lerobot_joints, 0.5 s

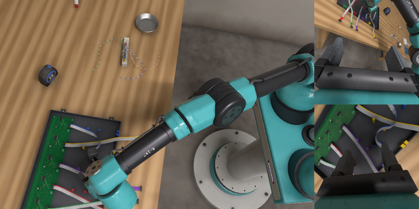R joints -26 79 32 121 -75 96, 809 94 81, 42 -49 -76, -80 -59 -6, 61. L joints 21 0 127 81 33 88, 460 312 271, 77 -47 -44, -21 -83 52, 94. Camera 712 246 1010, -13 -37 -92, -99 8 10
{"right_j1.pos": -25.8, "right_j2.pos": 79.0, "right_j3.pos": 31.9, "right_j4.pos": 120.6, "right_j5.pos": -75.1, "right_j6.pos": 95.7, "right_grip.pos": 65, "left_j1.pos": 20.7, "left_j2.pos": 0.3, "left_j3.pos": 127.0, "left_j4.pos": 81.2, "left_j5.pos": 33.4, "left_j6.pos": 87.8, "left_grip.pos": 100}

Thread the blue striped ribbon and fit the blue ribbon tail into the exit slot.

{"right_j1.pos": -24.7, "right_j2.pos": 80.0, "right_j3.pos": 29.9, "right_j4.pos": 122.0, "right_j5.pos": -75.7, "right_j6.pos": 95.7, "right_grip.pos": 58, "left_j1.pos": 20.7, "left_j2.pos": 0.3, "left_j3.pos": 127.0, "left_j4.pos": 81.2, "left_j5.pos": 33.5, "left_j6.pos": 87.8, "left_grip.pos": 100}
